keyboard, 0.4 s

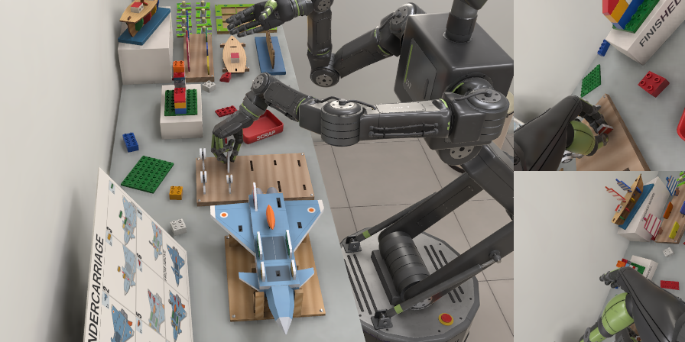R -17 737 1482, -60 -2 -80, -74 40 54, 96, tips 15 -12 123, 21 106 124, 4 106 125, -13 107 122, -28 104 102. L -62 1043 1279, 1 95 -31, 100 2 10, 6, tips 15 -36 124, 24 -58 125, 6 -56 125, -10 -40 66, -21 -39 59. Base. Camera 1081, 1 65 76, 100 -2 0

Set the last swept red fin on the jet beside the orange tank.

L> r5 x6 thumb 0 1 -1 index 0 4 0 middle 0 -1 -1
